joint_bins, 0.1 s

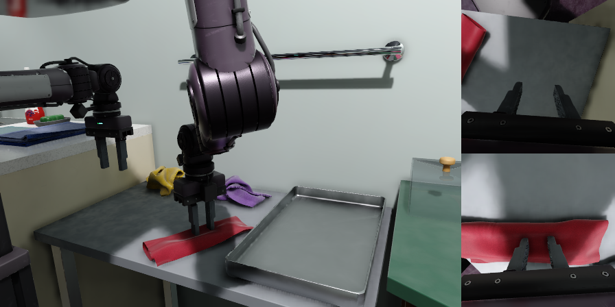R joints 3 8 -37 77 -27 -73 0, 358 -39 748, 0 0 -100, 89 -45 0, 30. L joints -21 1 -3 115 -4 -94 8, 343 201 881, 0 0 -100, 0 100 0, 50. Torso joints 870. Base. Camera -257 -432 1104, 86 44 -25, 44 -90 -4

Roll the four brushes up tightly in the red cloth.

130 130 127 128 125 130 124 69 128 128 128 128 128 128 128 116 128 128 128 128
